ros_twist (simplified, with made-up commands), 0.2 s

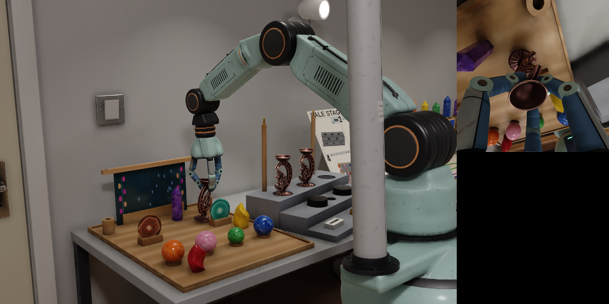R 617 36 108, -4 -3 -100, -81 -59 5, 8, tips 0 -19 144, 4 4 145, -9 6 144. Base. Camera -535 857 469, 78 -60 -18, -62 -79 -2

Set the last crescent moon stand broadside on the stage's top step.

twist: {linear: {x: -0.001, y: -0.002, z: 0.044}, angular: {x: -0.01, y: 0.00, z: 0.09}}
gripper: {position: 0.000}
thumb: {thumb_x: 0.000, thumb_y: 0.000, thumb_z: 0.000}
index: {index_x: 0.000, index_y: 0.000, index_z: 0.000}
middle: {middle_x: 0.000, middle_y: 0.000, middle_z: 0.000}
cmd_vel: {linear: {x: 0.000, y: 0.000}, angular: {z: 0.00}}
